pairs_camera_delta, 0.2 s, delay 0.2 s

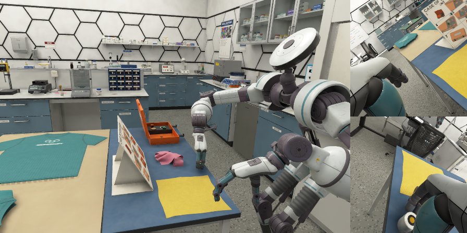R 146 267 1292, -3 96 28, -11 27 -96, 46, tips 21 25 153, 30 91 155, 6 91 154. L 212 276 774, -21 94 27, 98 19 9, 119, tips 22 14 152, 30 -130 154, 6 -130 154. Base. Camera 1445, 3 -96 -28

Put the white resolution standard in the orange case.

R: position x=+0 y=+3 z=+1 rotation rx=-0.1 ry=+0.0 rz=+0.1 grip=-2 thumb thumb_x=+1 thumb_y=+2 thumb_z=+0 index index_x=+0 index_y=+0 index_z=+0 middle middle_x=+0 middle_y=+0 middle_z=+0 | L: position x=+0 y=+0 z=+0
